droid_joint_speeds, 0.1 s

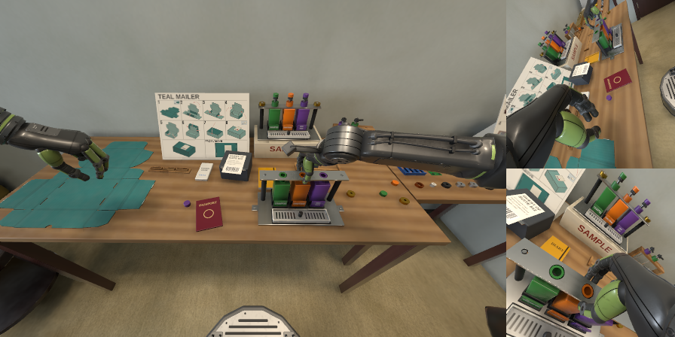R joints 104 48 -103 119 60 -72 78, 494 -163 143, 2 1 -100, 100 -1 2, 36, tips 15 20 124, 24 72 125, 6 72 125, -10 42 56, -22 42 51. L joints 97 84 -75 95 121 -86 -46, 399 399 237, 0 0 -100, -47 88 -1, 14, tips 15 -32 124, 23 -61 126, 7 -61 125, -10 -40 66, -21 -39 59. Torso joints 357. Base. Head 0 43. Camera 105 1 531, 73 0 -68, 0 -100 0

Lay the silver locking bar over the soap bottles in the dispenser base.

[-0.04, 0.00, -0.02, 0.01, -0.06, 0.02, 0.03, 0.77, 0.000, 0.000, 0.000, 0.000, 0.000, 0.000, 0.000, 0.000, 0.000, 0.000, 0.000, 0.000, 0.000, 0.000, 0.000, 0.00, 0.00, 0.00, 0.00, 0.00, 0.00, 0.00, 0.86, 0.000, 0.000, 0.000, 0.000, 0.000, 0.000, 0.000, 0.000, 0.000, 0.000, 0.000, 0.000, 0.000, 0.000, 0.000, 0.000, 0.000, 0.000, 0.00, 0.00, 0.00]
